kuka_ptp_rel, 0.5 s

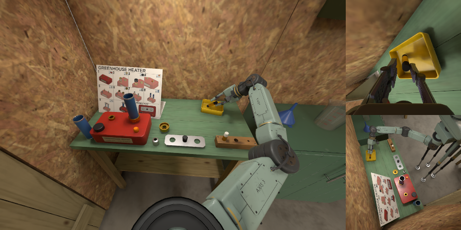R joints 56 82 -68 55 -77 79 -144, 904 -215 879, 41 50 -77, -49 -59 -64, 32. Torso joints 618. Base. Head 5 43. Camera 239 7 1354, 73 6 -68, 9 -100 0

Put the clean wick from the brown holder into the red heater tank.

PTP_REL {A1 5.38, A2 2.79, A3 -0.05, A4 7.29, A5 -0.10, A6 4.24, A7 0.79}
GRIP(36.9)
